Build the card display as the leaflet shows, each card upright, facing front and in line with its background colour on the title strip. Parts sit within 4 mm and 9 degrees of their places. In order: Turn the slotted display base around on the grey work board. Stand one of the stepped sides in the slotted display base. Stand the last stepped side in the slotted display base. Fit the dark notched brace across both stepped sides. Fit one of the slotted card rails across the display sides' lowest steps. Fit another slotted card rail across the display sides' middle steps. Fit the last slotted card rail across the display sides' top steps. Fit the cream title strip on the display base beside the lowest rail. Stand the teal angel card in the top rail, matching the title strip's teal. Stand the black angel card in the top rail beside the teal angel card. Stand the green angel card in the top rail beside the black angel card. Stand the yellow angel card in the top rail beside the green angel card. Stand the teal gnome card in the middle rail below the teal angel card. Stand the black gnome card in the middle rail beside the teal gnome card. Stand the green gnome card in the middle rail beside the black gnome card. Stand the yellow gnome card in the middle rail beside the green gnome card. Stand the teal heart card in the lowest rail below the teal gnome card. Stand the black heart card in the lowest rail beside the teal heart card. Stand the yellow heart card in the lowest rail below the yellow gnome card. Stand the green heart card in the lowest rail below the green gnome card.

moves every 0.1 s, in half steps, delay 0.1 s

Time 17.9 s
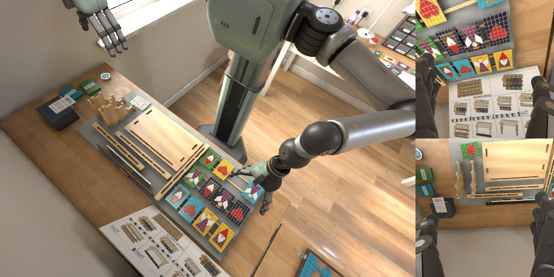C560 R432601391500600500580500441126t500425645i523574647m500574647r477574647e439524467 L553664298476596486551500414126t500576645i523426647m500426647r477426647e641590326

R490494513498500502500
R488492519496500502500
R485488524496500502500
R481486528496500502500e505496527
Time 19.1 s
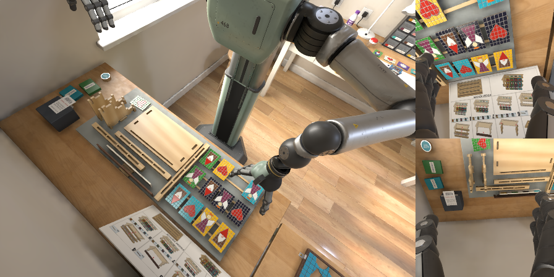C560 R420594409496599488581496442126t500425645i523574647m500574647r477574647e440526491 L553664298476596486550500414126t500576645i523426647m500426647r477426647e641590326

R486500549488494501500e503526561
R491506545488492501500e501532559
R493508541488492501500e499538558
R498512536486490498500e498544556
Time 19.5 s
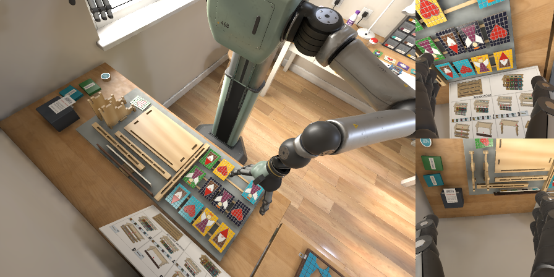C560 R416595419497598478584491446126t500425645i523574647m500574647r477574647e441533506 L553664298476596486550500414126t500576645i523426647m500426647r477426647e641590326

R505518531486486498500e496552554
R511520523484484498500e495556548
R517524514484482498500e493560543
R522526505482478498500e488566535
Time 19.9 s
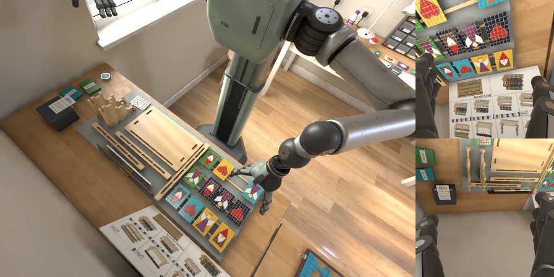C560 R417598425500594467588484456126t500425645i523574647m500574647r477574647e440545518 L553664298476596486550500414126t500576645i523426647m500426647r477426647e641590326

R523528495482476498500e483570524
R526532485480476496500e480574516
R529536475481474494500e473580503
R530540463481472492500e465586490
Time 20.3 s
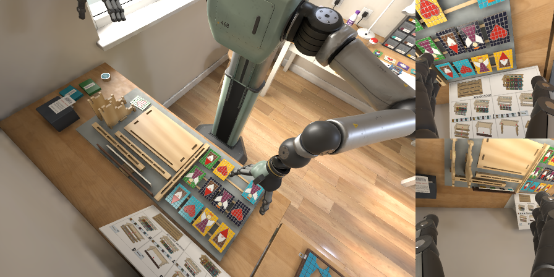C560 R422605424509589455594477475126t500425645i523574647m500574647r477574647e437561525 L553664298476596486550500414126t500576645i523426647m500426647r477426647e641590326

R534546452479470488500e463586472
R537550442482470486500e458588459
R542552432484470484500e458586443
R549550427486468484500e456576430
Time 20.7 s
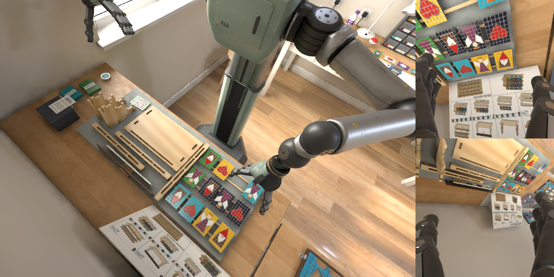C560 R429615413528580446595467500126t500425645i523574647m500574647r477574647e429580520 L553664298476596486551500414126t500576645i523426647m500426647r477426647e640590326

R555546424487466488500e459562419
R563544425491464493500e464552409
R571540428493464495500e469536406
R574538430494462499500e473522400
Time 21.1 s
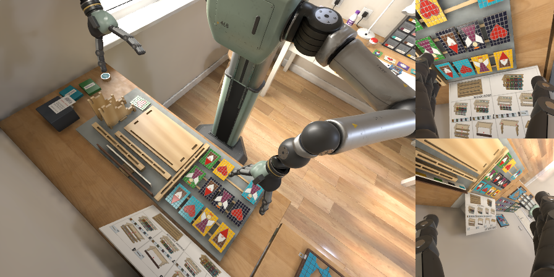C560 R441626396549571450587460528126t500425645i523574647m500574647r477574647e420594502 L553664298476596486551500414126t500576645i523426647m500426647r477426647e641590326

R578538434496460504500e478510395
R577536440497462506500e484502393
R574536448499462510500e490490394
R570534456499462512500e496482397
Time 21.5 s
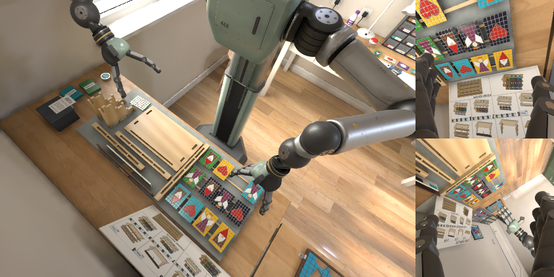C560 R457634381561571464575462554126t500425645i523574647m500574647r477574647e415597480 L553664298476596486551500414126t500576645i523426647m500426647r477426647e641590326

R563534463500464516500e502472400
R554536472502466518500e505466402
R545536479502466520500e511462409
R534536486503468523500e516454415
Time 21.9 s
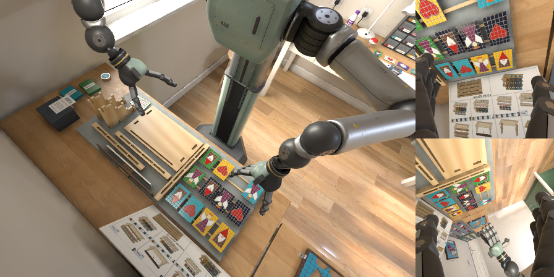C560 R471643372561578482561469573126t500425645i523574647m500574647r477574647e415591458 L553664298476596486551500414126t500576645i523426647m500426647r477426647e641590326

R521534488503470525500e519450422
R511530491503472525500e524450428
R501528494505474527500e528452431
R490524497505476527500e529450441
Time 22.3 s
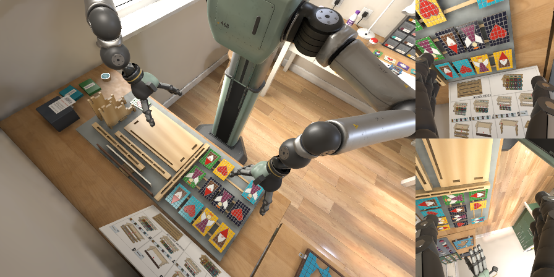C560 R476651369548587498547476585126t500425645i523574647m500574647r477574647e419581442 L553664298476596486551500414126t500576645i523426647m500426647r477426647e641590326

R484520498503478525500e532452447
R478516499503482525500e531454455
R474510501503484525500e531456461
R472508501503484523500e532458463
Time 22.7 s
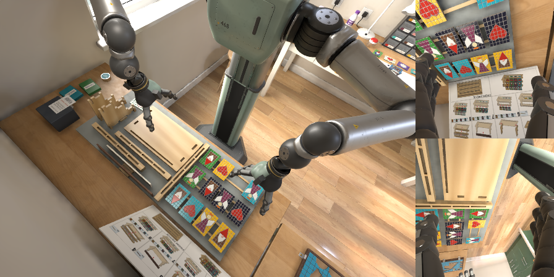C560 R472656368530595507536481591126t500425645i523574647m500574647r477574647e426570430 L553664298476596486551500414126t500576645i523426647m500426647r477426647e641590326

R470504501504488521500e530464469
R470502501504490519500e527470473
R474500501502490516500e525474477
R478498501502492514500e520478482
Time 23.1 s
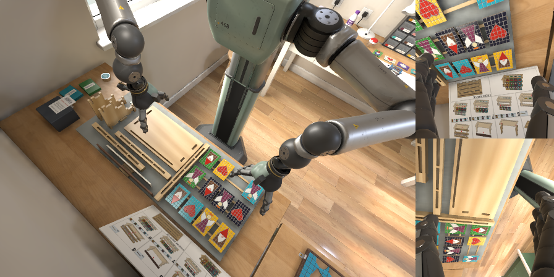C560 R466658367514598513530483594126t500425645i523574647m500574647r477574647e432562424 L553664298476596486551500414126t500576645i523426647m500426647r477426647e641590326

R480496502501494510500e518482486
R484498502501496508500e513488489
R490498503e509494491
R496498502500498502500
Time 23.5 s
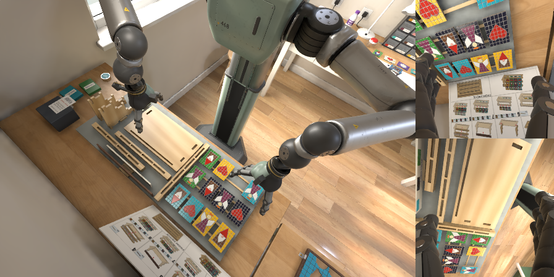C560 R461658367505599515526485595126t500425645i523574647m500574647r477574647e435558422 L553664298476596486551500414126t500576645i523426647m500426647r477426647e641590326

hold
hold
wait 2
R499498506
R499498508
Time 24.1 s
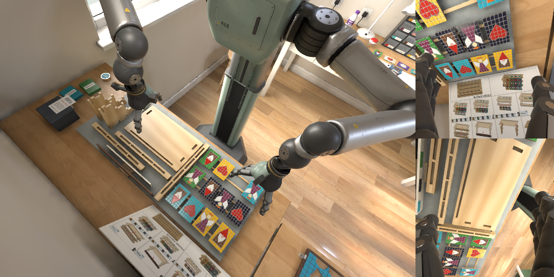C560 R461657367504599515526485595126t500425645i523574647m500574647r477574647e436557421 L553664298476596486551500414126t500576645i523426647m500426647r477426647e641590326

hold
hold
hold
R500514504t500503500i500497500m500497500r500497500 L492504515
R498536504t500506500i500494500m500494500r500494500 L480510532500498498500
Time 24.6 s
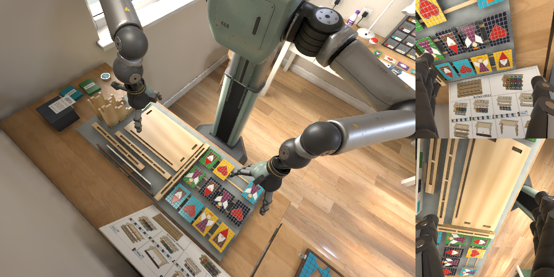C560 R460657367504599515526485595126t500425645i523574647m500574647r477574647e435557422 L553664298476596486551500414126t500576645i523426647m500426647r477426647e641590326

R496564504500498500500t500509500i500491500m500491500r500491500 L466520554502496496500
R492586503500496500500t500510500i500490500m500490500r500490500 L451528573504496496500e445500472
R491600505t500510500i500491500m500491500r500491500 L444532582505494494500e431488466
R491604505498496500500t500501501i500499500m500499500r500499500 L442532586505494494500e416480464
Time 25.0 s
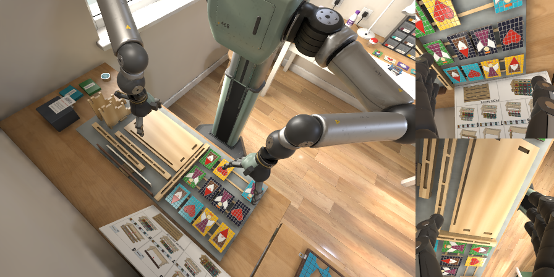C560 R460671367504599515524484596113t500433646i523564647m500564647r477564647e435565419 L546669309479597488553501415126t500576645i523426647m500426647r477426647e634591323

R493604505t500510502i500496501m500496501r500496501 L441534592505494494500e403478465
R495600506498496500500t500497499i500498500m500498500r500498500 L446534588504494496500e398488474
R495584506t500501498 L443534590504496496500e390492477
R498560504t500500498i500499499m500499499r500499499 L444534588505496494500e381496482
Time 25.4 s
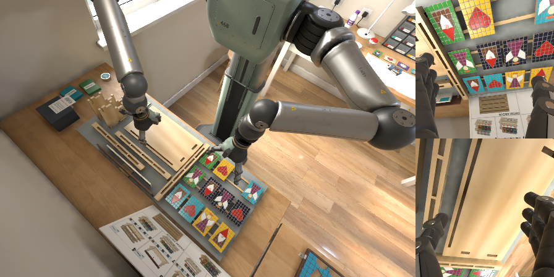C560 R458694367504599515522484596102t500440647i523559648m500559648r477559648e436579414 L534676328483598490557501418126t500576645i523426647m500426647r477426647e614587316

R498532504t500511500i500496500m500496500r500496500e503532494 L445534590505494494500e376508492
Rt500500499i500500499m500500499r500500499e500514498 L443534590504494496500e375506502
Rt500502500i500499500m500499500r500499500 L443534590504494496500e376506514
Rt500497500i500502500m500502500r500502500 L443534590505494494500e379516520
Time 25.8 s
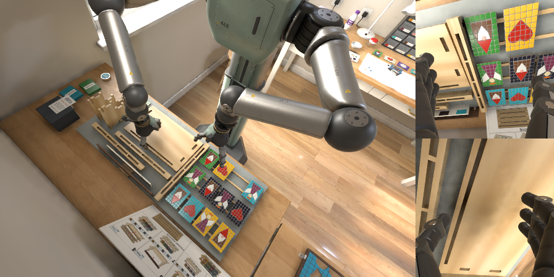C560 R457703368504599515521485597095t500443645i523556647m500556647r477556647e436586413 L522685346488599492560501420126t500576645i523426647m500426647r477426647e587587314

R502498502500498500500 L446534588505496494500
Rt500499500i500501500m500501500r500501500 L446536588505496494500
L444534586507494495500e398524547
L446534586506494497500e399508555
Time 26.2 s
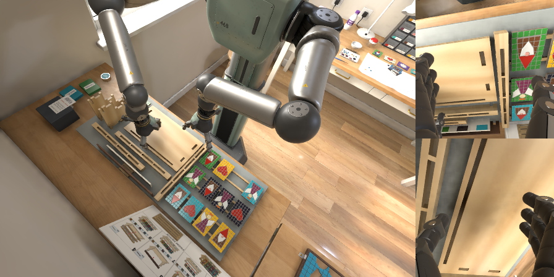C560 R457702368504599515520485597100t500440645i523558647m500558647r477558647e436586413 L510693366492600495563501423126t500576645i523426647m500426647r477426647e561593321

L444534588504494496500
L446534588505494494500
L448532585504494496500
L453530577504496496500
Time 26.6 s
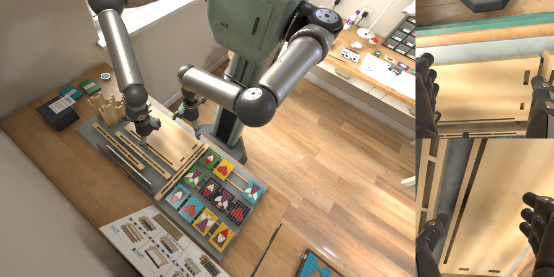C560 R457702368504599515520485597100t500441645i523558647m500558647r477558647e436586413 L497701385497600498567501426126t500576645i523426647m500426647r477426647e540598334

L463524560502498498500
L475516541502498498500
L490506519
L499500506
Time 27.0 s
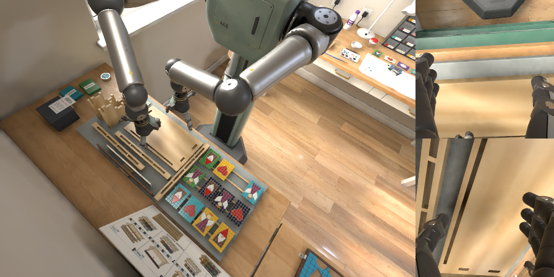C560 R457702368504599515520485597100t500441645i523558647m500558647r477558647e436586413 L488706398500600500569500428126t500576645i523426647m500426647r477426647e530604346

L504498500500500502500
hold
hold
hold
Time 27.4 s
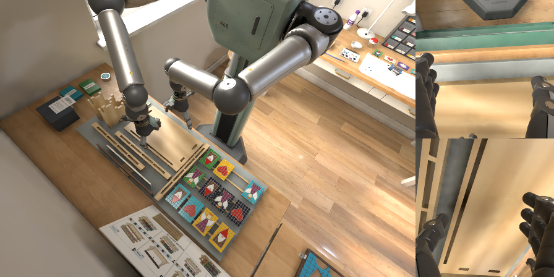C560 R457702368504599515520485597100t500441645i523558647m500558647r477558647e436586413 L488707399499600501569501428126t500576645i523426647m500426647r477426647e530605347

R502498500
R504498498 L504500498
hold
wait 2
R502504502 L504502500
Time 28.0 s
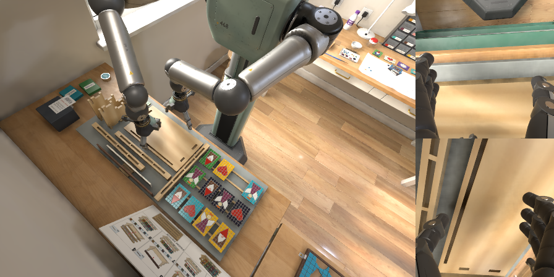C560 R457702367504599515520485597100t500441645i523558647m500558647r477558647e436586413 L488707399499600501569501428126t500576645i523426647m500426647r477426647e530605346

R502512500 L504508500
R502520500500500502500 L504518498e500504502
R502528500 L504524498
R504526500 L504520498
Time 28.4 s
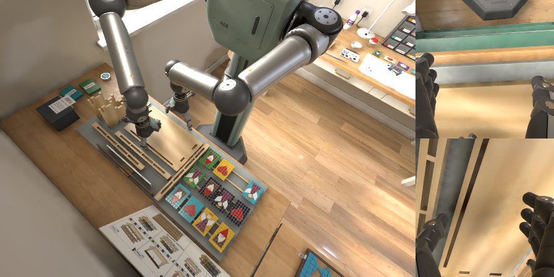C560 R457705367503599515521485597100t500441645i523558647m500558647r477558647e437588412 L488709399499600501569501428126t500576645i523426647m500426647r477426647e530606347

R504520500 L504516500498498500500
R504510502 L502508498
R506502505 L500502498500500500500
R506498505 L498498496
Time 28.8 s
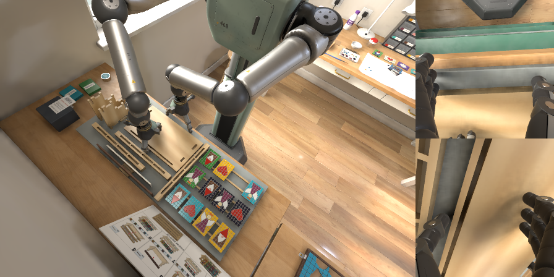C560 R457710367503599515520485597100t500441645i523558647m500558647r477558647e438591411 L489713398500600500570500428126t500576645i523426647m500426647r477426647e530608348

R506498505 L498498496
R505498507 L498498496
R505498507 L500498496
L500498496
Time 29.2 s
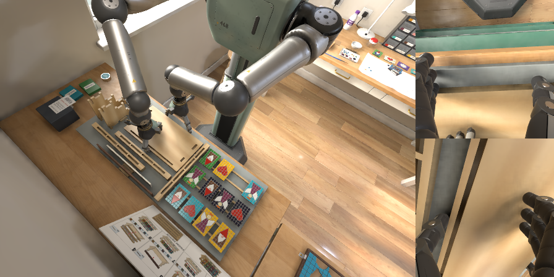C560 R458710368503599515521485597100t500440645i523558647m500558647r477558647e438591412 L488713397500600500570500428126t500576645i523426647m500426647r477426647e530608347

hold
Rt500502500
hold
Rt500503500
R504498502
R506498503 L500498496
R506494503t500504501 L500494496
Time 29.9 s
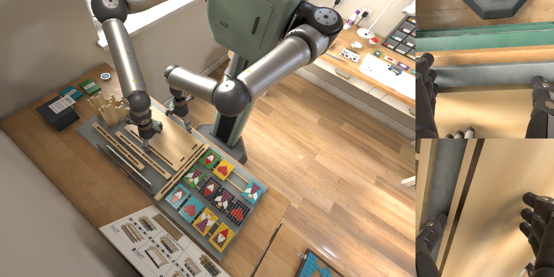C560 R458710369503599515521485597102t500438644i523558647m500558647r477558647e438591412 L488713397500600500569500428126t500576645i523426647m500426647r477426646e530607347

R504488502 L500488496
R504478502t500505501 L500478496
R504470502 L498470496r500501500
R504466500t500505501 L500466498
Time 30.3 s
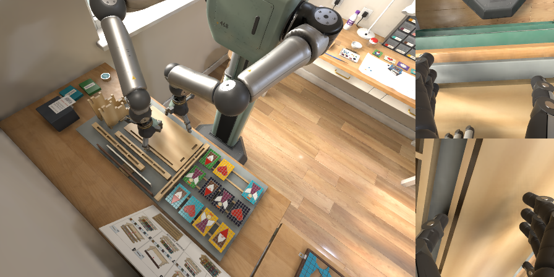C560 R459707369503599515521485597100t500440645i523558647m500558647r477558647e437589413 L488710397500600500570500428126t500575645i523426647m500426647r477426646e530606347

R502464498t500501500 L504464500
R502470502t500498500 L502470502r500499500
R502476500 L502478500
R502486500 L502488500
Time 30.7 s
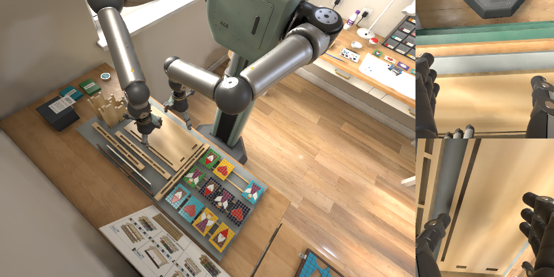C560 R458700369503599514521485597099t500442645i523558647m500558647r477558647e436585414 L487703397500600500570500428126t500575645i523426647m500426647r477426646e530602345

hold
hold
R502504498 L504504504
R500512498502500500500 L505512507
